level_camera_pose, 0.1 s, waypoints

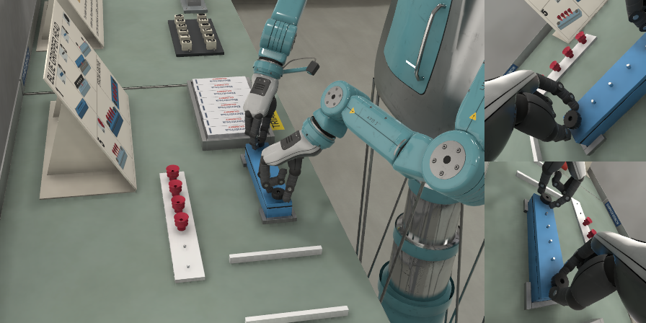R 57 747 1248, 0 100 0, -47 0 -88, 11, tips 15 29 124, 16 65 125, 6 45 62. L 92 747 1059, 0 100 -1, 100 0 8, 4, tips -1 -35 124, 31 -63 125, 7 -45 69. Base. Camera 805, 2 54 84, 100 -3 0
R514687562500600500453500412011t500500500i500500500m500500500 L523687515500600499600500508004t500500500i500500500m500500500 B500500500

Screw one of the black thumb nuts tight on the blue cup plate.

R514687562500600501453501412000t501512497i502487496 L523687515500600500600500507008t501504500i499497500m500500499 B500501500
